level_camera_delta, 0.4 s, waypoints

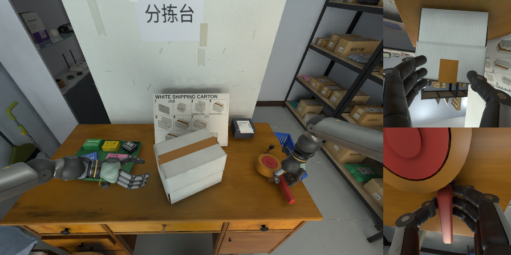R 414 684 425, -14 99 -8, 99 14 8, 16, tips 0 -19 145, 23 15 146, 0 15 146, -23 14 145. L -193 551 389, 85 45 28, -32 3 95, 69, tips 0 44 145, 23 -43 146, 0 -42 146, -23 -43 146. Base. Head -11 40. Camera 719, 0 65 76, 100 0 0

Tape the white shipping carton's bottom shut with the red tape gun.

R509503502500491486485t500528487i500481491m500483493r500488496 L515522497505500495501t500500500i500500500m500500500r500500500 B500500500
